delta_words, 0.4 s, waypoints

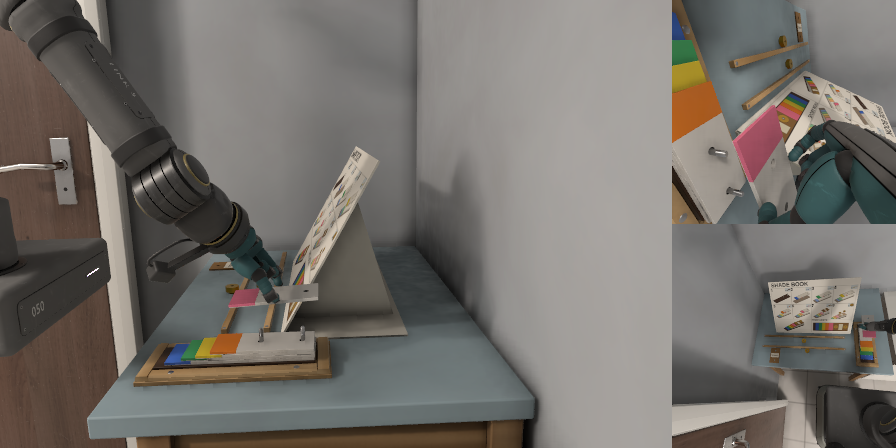R -80 224 636, 58 81 2, -4 1 100, 32, tips 13 9 92, 13 70 92, 5 38 53. Base. Camera 1101, -1 20 98, 100 3 0

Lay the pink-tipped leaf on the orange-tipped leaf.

R left 4 down 5 near 1 tipleft 1 close 15t500510498i501489497m500500500 B500500500
